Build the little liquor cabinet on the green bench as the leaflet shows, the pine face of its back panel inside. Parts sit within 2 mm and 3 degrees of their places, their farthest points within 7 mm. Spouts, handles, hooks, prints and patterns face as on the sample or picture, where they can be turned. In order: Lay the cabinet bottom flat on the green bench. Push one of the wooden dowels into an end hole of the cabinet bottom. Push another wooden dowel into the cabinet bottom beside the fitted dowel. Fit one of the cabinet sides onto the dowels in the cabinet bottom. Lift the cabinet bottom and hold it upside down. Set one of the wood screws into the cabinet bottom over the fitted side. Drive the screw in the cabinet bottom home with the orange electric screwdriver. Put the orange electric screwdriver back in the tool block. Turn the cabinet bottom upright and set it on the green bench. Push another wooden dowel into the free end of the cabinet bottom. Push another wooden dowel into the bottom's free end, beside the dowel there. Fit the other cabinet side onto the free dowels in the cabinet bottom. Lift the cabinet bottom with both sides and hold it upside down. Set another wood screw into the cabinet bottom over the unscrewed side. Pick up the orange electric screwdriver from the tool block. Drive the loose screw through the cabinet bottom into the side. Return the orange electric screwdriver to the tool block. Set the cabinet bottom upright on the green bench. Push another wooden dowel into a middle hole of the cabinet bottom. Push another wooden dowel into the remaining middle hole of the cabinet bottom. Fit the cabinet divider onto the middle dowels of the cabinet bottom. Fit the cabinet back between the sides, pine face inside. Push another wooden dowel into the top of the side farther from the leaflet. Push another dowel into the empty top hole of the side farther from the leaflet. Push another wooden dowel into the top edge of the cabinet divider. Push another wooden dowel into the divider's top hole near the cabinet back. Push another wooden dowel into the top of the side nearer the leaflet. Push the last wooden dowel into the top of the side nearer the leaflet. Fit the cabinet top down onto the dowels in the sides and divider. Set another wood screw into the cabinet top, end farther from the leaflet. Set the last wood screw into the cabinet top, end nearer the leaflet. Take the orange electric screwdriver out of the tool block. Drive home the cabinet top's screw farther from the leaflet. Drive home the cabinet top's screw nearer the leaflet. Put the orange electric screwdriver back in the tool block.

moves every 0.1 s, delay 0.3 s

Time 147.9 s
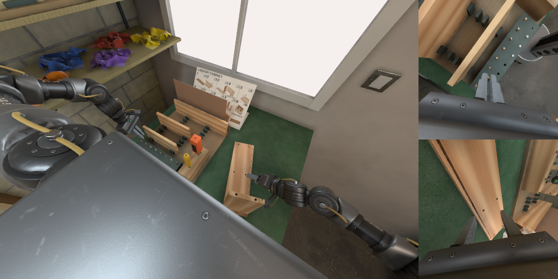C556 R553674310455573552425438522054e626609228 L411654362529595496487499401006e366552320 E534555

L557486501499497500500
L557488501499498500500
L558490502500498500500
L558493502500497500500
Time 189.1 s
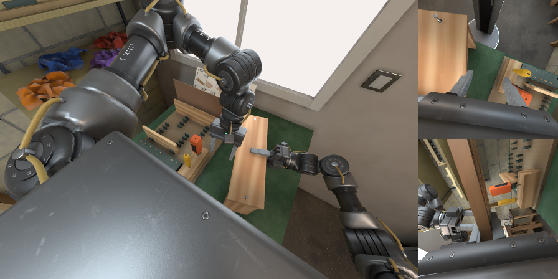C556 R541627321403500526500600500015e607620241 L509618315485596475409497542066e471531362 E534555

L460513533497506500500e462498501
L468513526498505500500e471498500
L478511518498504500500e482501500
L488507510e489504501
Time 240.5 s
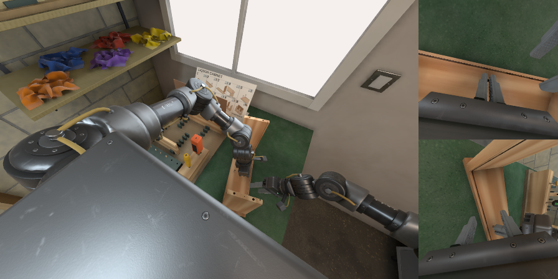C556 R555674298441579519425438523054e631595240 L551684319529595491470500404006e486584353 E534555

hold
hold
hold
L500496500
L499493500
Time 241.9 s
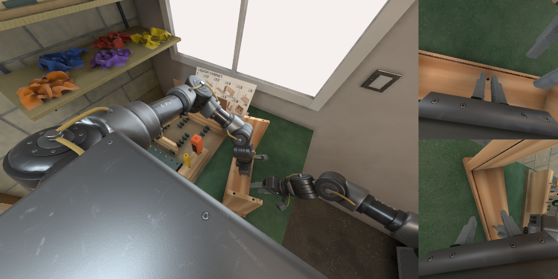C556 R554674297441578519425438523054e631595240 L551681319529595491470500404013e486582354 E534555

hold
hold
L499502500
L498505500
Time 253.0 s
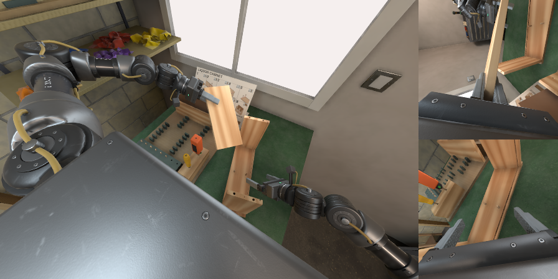C556 R555659305459568560591532526110e628611216 L510597359590537476478585548015e391552348 E534555

L527508480517508497500
L525510478517508497500
L523511478517508497500
L521512477517508498500
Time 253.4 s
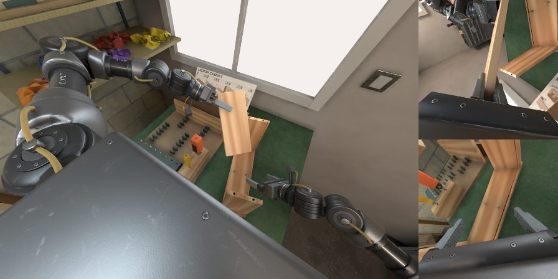C556 R555659305459568560591532526110e628611216 L522599351589539476488571569015e401552354 E534555

L519513476517509498500
L516516476517509498500
L514518476517509498500e524507508
L511521477516509499500e523508507
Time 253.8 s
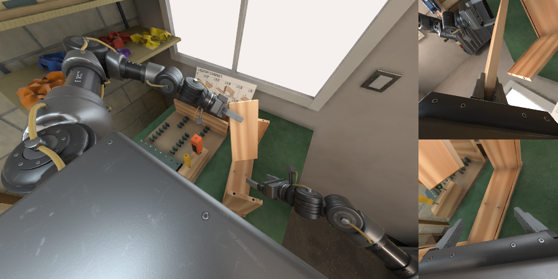C556 R555659304459568560591532526110e628611216 L532604342587542476499551586015e411554360 E534555

L508523478517509499500e522508506
L506526479517510499500
L504528482516510499500
L502534484514509501500
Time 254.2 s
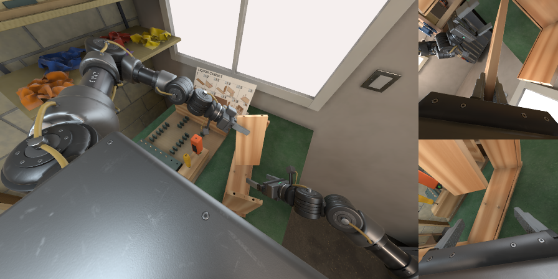C556 R555659305459568560591532526110e628611217 L538611333585546476512529595015e421557363 E534555

L500539486512508503500
L499534491508505504500
L499525495504503503500
L499512498501501502500
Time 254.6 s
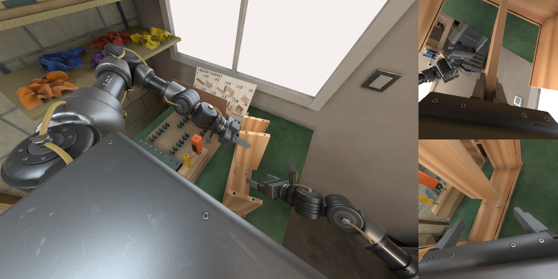C556 R555658305459568560591532526110e628611217 L540623325582552476525506597015e429562365 E534555

hold
hold
hold
hold
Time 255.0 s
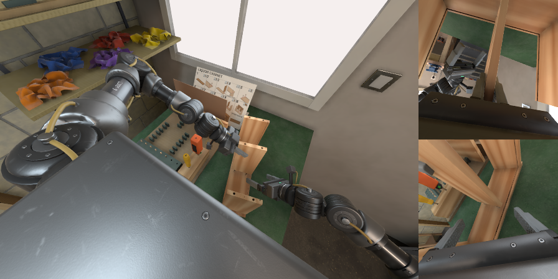C556 R555658304459568560591532526110e628611216 L540634322578557475530500595015e434568365 E534555

L500504499
L499508498e503504499
L499509498
L499506499501500500500
L500506499
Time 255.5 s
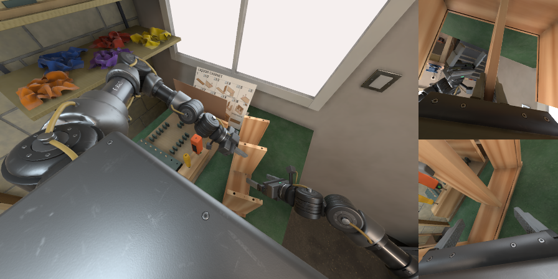C556 R555658305459568560591532526110e628611217 L540635322578557475530500595015e434568365 E534555

L500505499
L500503500
hold
hold
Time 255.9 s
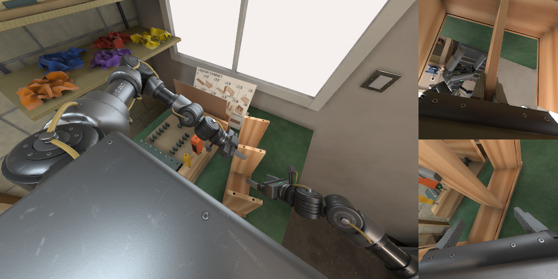C556 R555659305459568560591532526110e628611216 L540639322578558476530500595015e435570364 E534555

L502506500
L503510500
L504513499
L505515499
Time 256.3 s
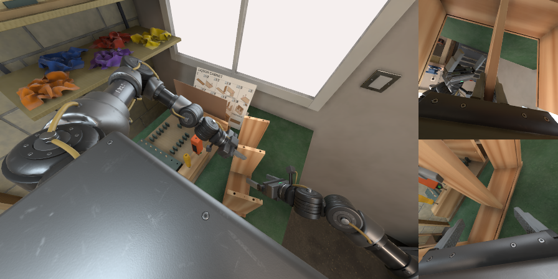C556 R555659305459568560591532526110e628611217 L540639322578558476530500595015e435570364 E534555

L506516500
L507517499
L509517499
L509516499
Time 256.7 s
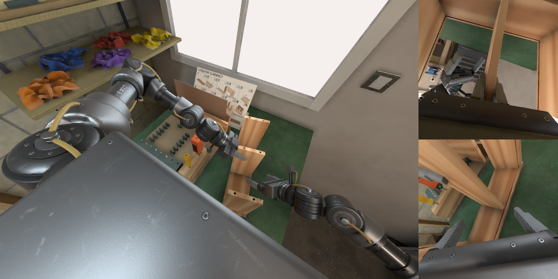C556 R555659305459568560591532526110e629611217 L541641322578558476530500595015e437572365 E534555

L509514499
L507513500
L503512501
L497512502
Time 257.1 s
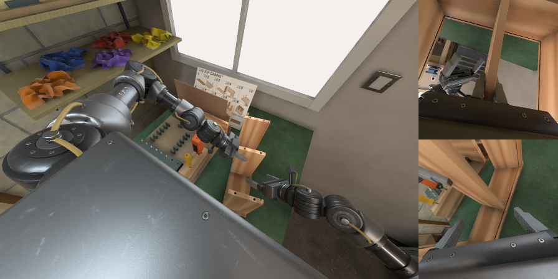C556 R555659305459568560591532526110e629611217 L542643322579557475530500595015e438574364 E534555

hold
hold
L501512501
L504513500
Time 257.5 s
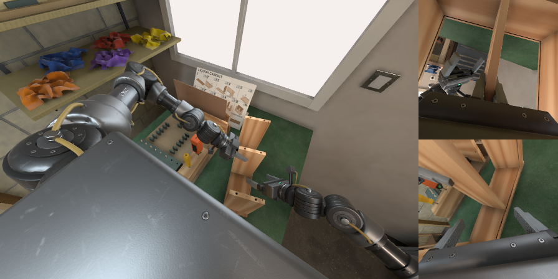C556 R555659305459568560591532526110e628611217 L542643322579556476529500596015e436575364 E534555

L504513500
hold
L500513501
L497512502
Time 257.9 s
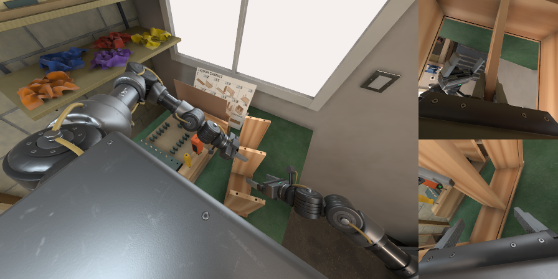C556 R555659305459568560591532526110e628611217 L543643322579556476529500596015e438575364 E534555

L496512502
hold
L496508502
L494504502
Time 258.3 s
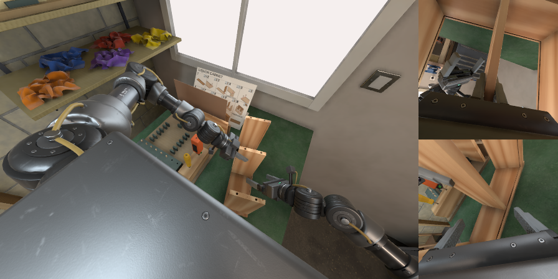C556 R555659305459568560591532526110e628611217 L542643322579556476529500596015e437575364 E534555

L493500501
L493498501
L496497501
L498497500
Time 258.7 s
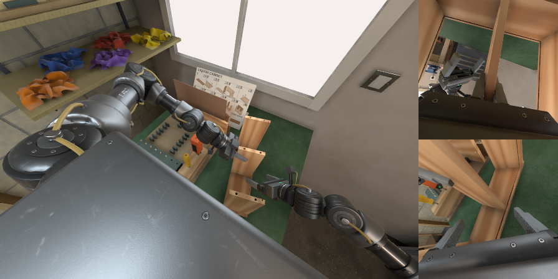C556 R555659305459568560591532526110e628611217 L541643322580556476529500596015e435575364 E534555

hold
hold
hold
hold
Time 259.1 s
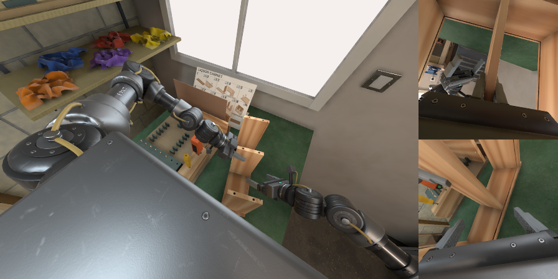C556 R555659304459568560591532526110e628611216 L540643322578557476530500596015e435574363 E534555

L499499499500501500521
hold
hold
L499501500500500500500
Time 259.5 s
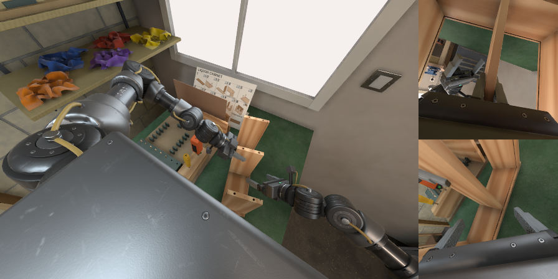C556 R555659304459568560591532526110e628611216 L540643322578558476529500596015e435574363 E534555

L500501500
hold
L495497501
L486490504e486489500
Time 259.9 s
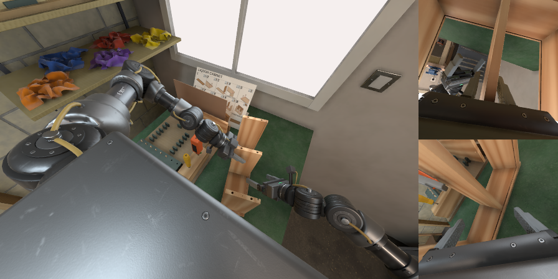C556 R555659305459568560591532526110e628611217 L540642322578557475530500595036e435573364 E534555

L475482508e473480499
L466476511
L466476510
L474481507
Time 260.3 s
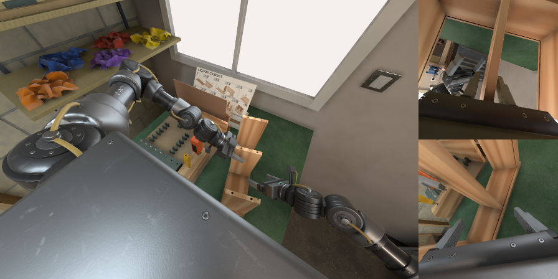C556 R555659304459568560591532526110e628611216 L537641322578557475530500595036e432572363 E534555

L483485509501501501488
L490486515502501503500
L492484526503502506500
L489481537504503508500
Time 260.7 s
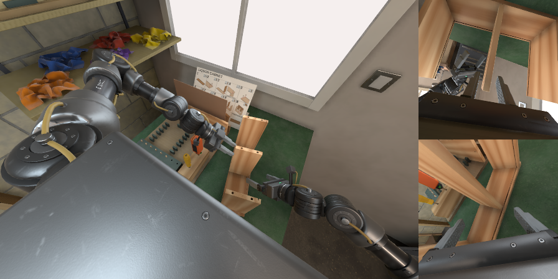C556 R555659305459568560591532526110e628611217 L525632327578557476530500595036e418563361 E534555

L486480546505503509500e495467498
L483482551505504510500e497468499
L483486553505504511500
L483489555505504511500
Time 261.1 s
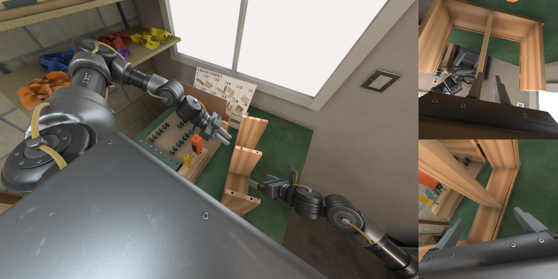C556 R555659305459568560591532526110e628611216 L520625336573563476533498595024e412554360 E534555

L483493554505504511500
L483494556505505510500
L483495556505505510500
L482497555505505511500e528480506
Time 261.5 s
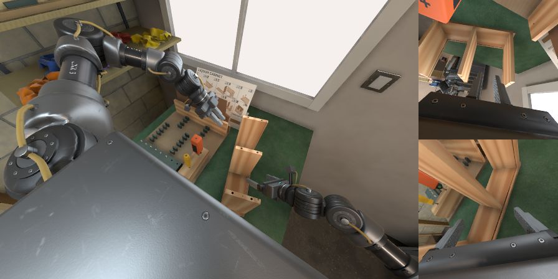C556 R555659305459568560591532526110e628611216 L513619358562575477538496592024e413543360 E534555

L482498556505505511500e533483507
L483499556505505511500e538491508
L483500555505505511500e545493508
L483502553504505510500e549492506
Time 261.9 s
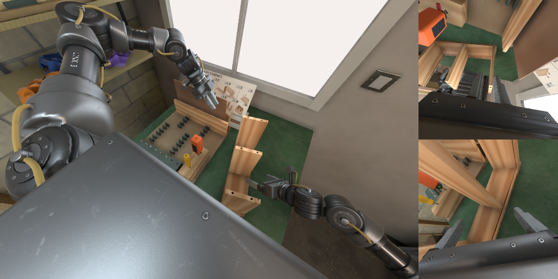C556 R555659305459568560591532526110e628611216 L506616380550584478545497589024e421536362 E534555

L486501545504504509500e548495504
L490501533503503507500
L495501518502502504500
L497501508
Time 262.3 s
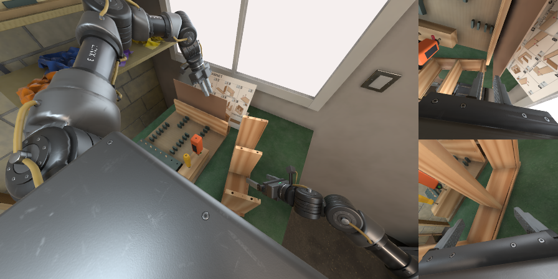C556 R555659305459568560591532526110e628611216 L498616402536591480551498586024e437532365 E534555

hold
hold
hold
R501492500500496500500 L500509502501500501500
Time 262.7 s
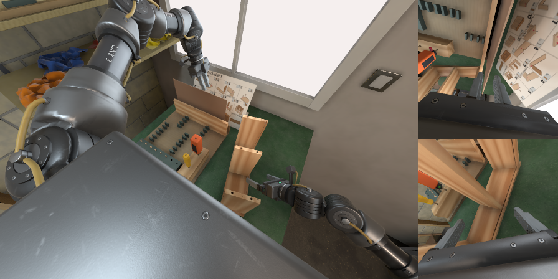C556 R554658305459568560591532526110e628611217 L495616412530594482553500585024e448532365 E534555

R501482499499492500500 L500518503
R502471500499487500500 L500525503
R502464500499484501500 L499529502
R503460500499482502500 L499530501
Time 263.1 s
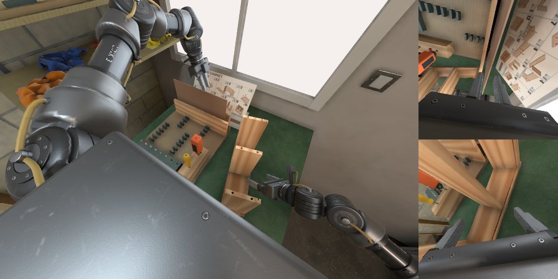C556 R555657305458568559591532528110e629610217 L495617412530594482553499585024e449533365 E534555

R504457499500481502500 L499530500
R505457500501481503500 L500525500
R506456500502480504500e512465514 L500521500500500500476
R507457501502481505500 L500512500
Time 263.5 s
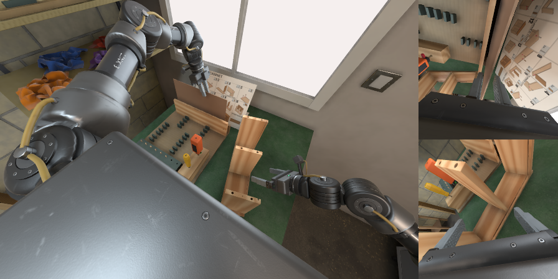C556 R556644304445568549582534546110e635599224 L495628413529594482553499585024e450540366 E534555

R509458501503481505500
R511458502504482506500 L500500500
R513458503505483507500
R516459504505483508500
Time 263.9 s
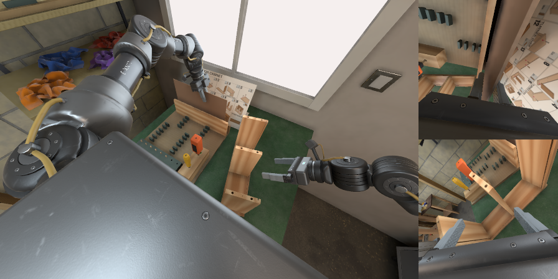C556 R558626304431564533566536566110e640585230 L495637413529594482553500585013e452546367 E534555

R518462505506483509500
R522466506506484510500
R526469507507485510500
R528476508507486510500 L501495500501500500500
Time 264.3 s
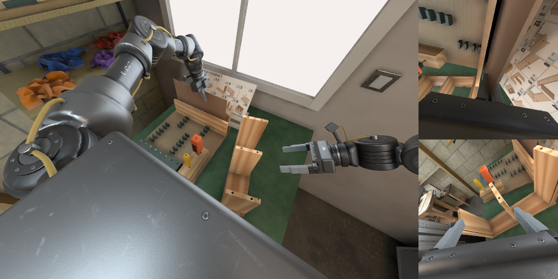C556 R564609306419556518544536583110e642575234 L495637413529594482553500585003e452546367 E534555

R528483508507488510500 L500490500
R523490507505491508500 L500486500
R516495505504494505500 L500486500
R508498502 L500486500
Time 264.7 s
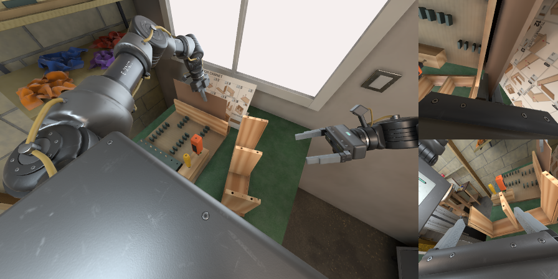C556 R574597308410542504519532593110e641565240 L495637413529594482553500585003e452546367 E534555

R503500500 L500486500
R500501499500500500500 L500485500
R500500499 L500483500
L500475500
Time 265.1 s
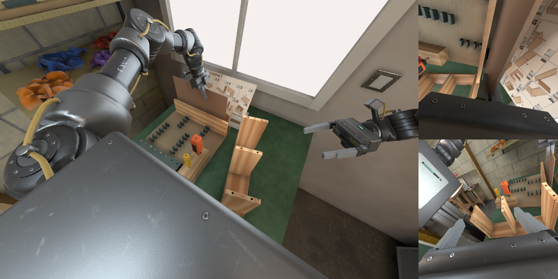C556 R581594311406534498508527596110e638557247 L495632413529594482553500585003e451542366 E534555

L500464500
L501456500
L500452499
L500452498
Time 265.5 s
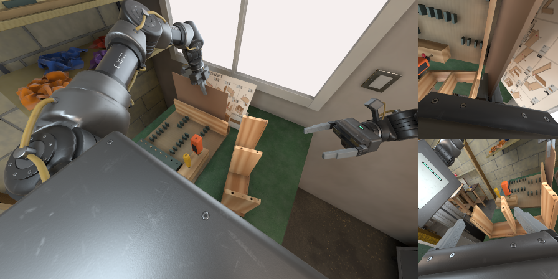C556 R581594311406534498508527596110e638557247 L495625413529594482553500585003e450538366 E534555

L501452498500499501500
L506455494500494502500
L511459487500488504500
L514462481500484504500e490479492
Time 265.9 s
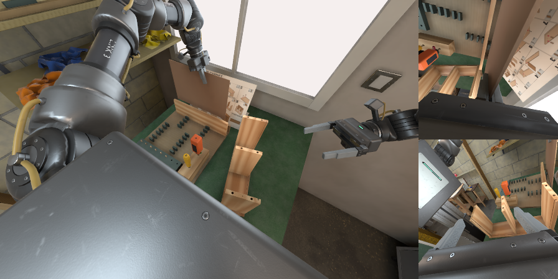C556 R581594311406534498508527596110e638557247 L495606413529594483553499585003e450526364 E534555

L516464477500482504500
L518468475500481504500
L520471474500481504500
L522474472501481503500
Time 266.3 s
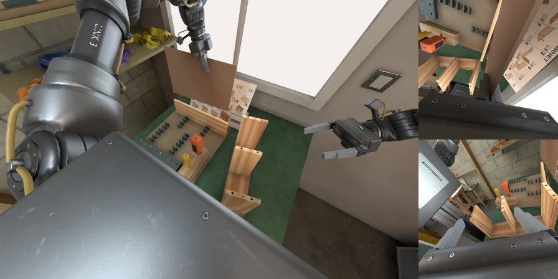C556 R581594311406534498508527596110e638557247 L499589408527595487540501592003e449515360 E534555

L523476470501481503500
L523478469501481502500e501482491
L524480468501481502500e506478488
L524483467501481502500e509480489
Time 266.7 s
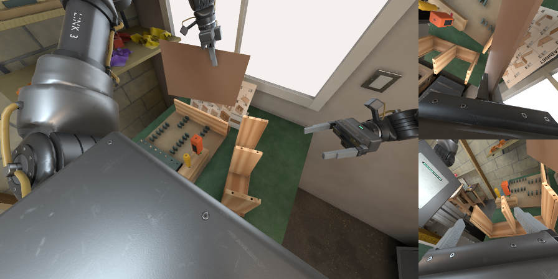C556 R581594311406534498508527596110e638557247 L507577398524597495513502599003e445509357 E534555

L525484466501481502500e514481488
L526486466501481501500e516481487
L526489466501481501500e519483488
L525491466501481501500e521485488
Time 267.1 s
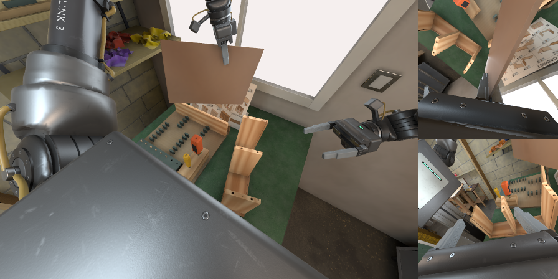C556 R581594311406534498508527596110e638557247 L517569385522598503485500599003e447502353 E534555

L525492465501480500500e524482485
L525494465502480500500e526484484
L526495465502481500500e529487485
L526497465502481499500e531489483
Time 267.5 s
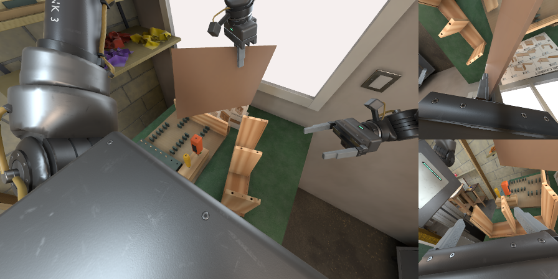C556 R581594311406534498508527596110e638557247 L527565371519598510459498591003e454495348 E534555

L527498465502481499500e532485478
L526501465502481498500e534487477
L526502464502481498500e536491478
L525504465502481498500e537494477
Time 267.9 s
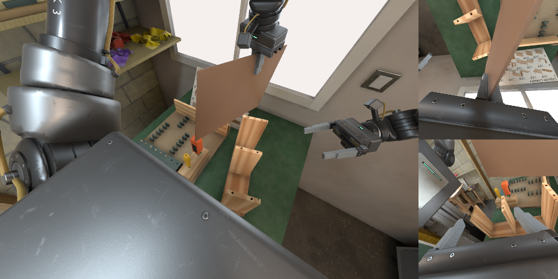C556 R581594311406534498508527596110e638557247 L538563357516597518435497576003e465489342 E534555

L525505465502481498500e537492471
L524508467503482497500e536495471
L522509470503483497500e533500475
L517508477502487497500e526503482
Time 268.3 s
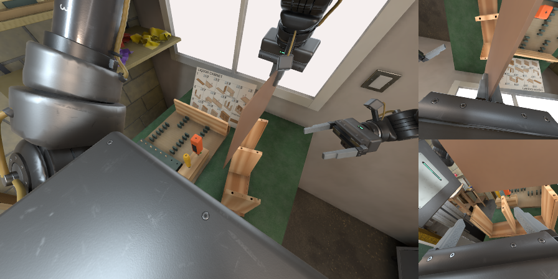C556 R581594311406534498508527596110e638557247 L549564343513596526416497555003e480485333 E534555

L511505485501492498500
L504502493500496499500
hold
hold
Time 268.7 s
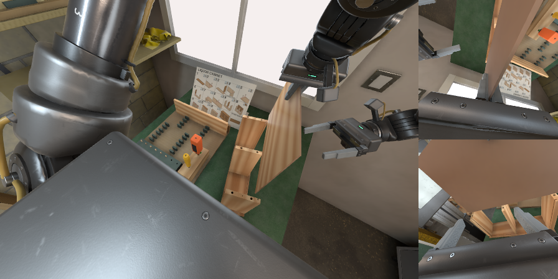C556 R581594311406534498508527596110e638557247 L558568331510594533406499533003e493484323 E534555

hold
hold
L496498501499500500500
L492497502
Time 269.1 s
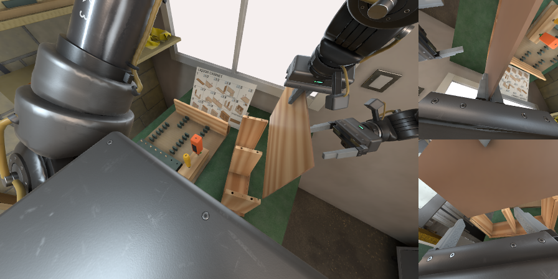C556 R581594311406534498508527596110e638557247 L559568329510594533405499530003e495485321 E534555

hold
L496499501499500500500
hold
hold
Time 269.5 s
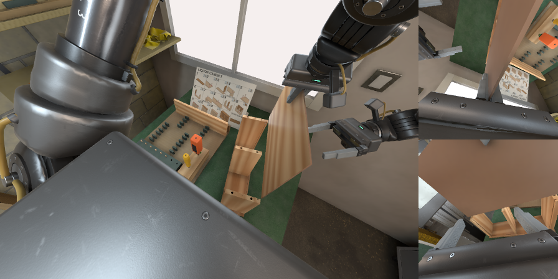C556 R581594311406534498508527596110e638557247 L558568330510594533405500530003e493484322 E534555

hold
L501505498
L501511498498500500500
L501514497498500501500
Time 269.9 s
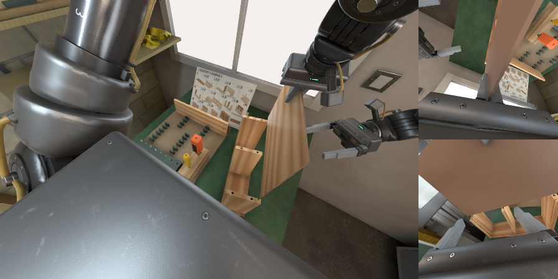C556 R581594311406534498508527596110e638557247 L557568330510594532405500530003e493484323 E534555

L501512498498500501500
L501509499
L500506500499500500500
L500504501
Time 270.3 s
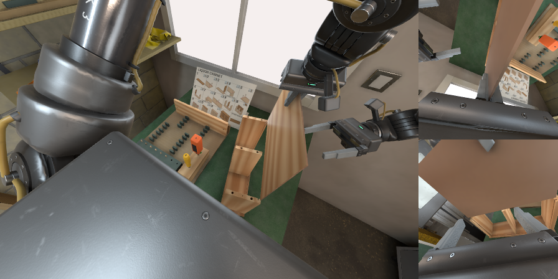C556 R581594311406534498508527596110e638557247 L558572329510595531405500530003e494486324 E534555

L500502502
L500500503
L501499504
L501499504
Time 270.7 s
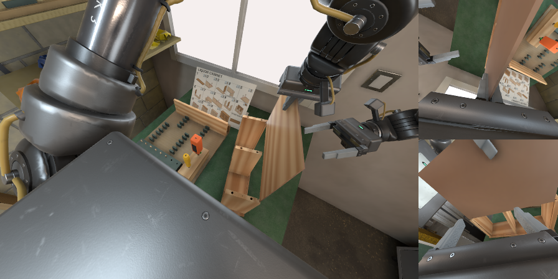C556 R581594311406534498508527596110e638557247 L558575330509595530405500530003e495488325 E534555

L500499503500499500500
L498499503
L497499503501499500500
L497499503
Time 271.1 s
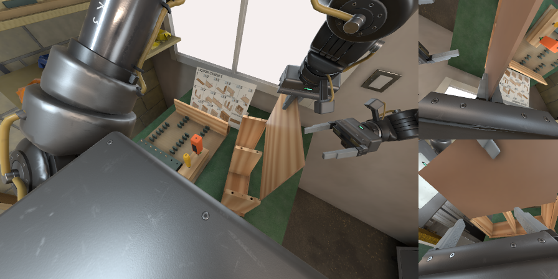C556 R581594311406534498508527596110e638557247 L558575331509595529405500530003e496489326 E534555

L497499502502498500500
L497499502
L497500501
L498500500
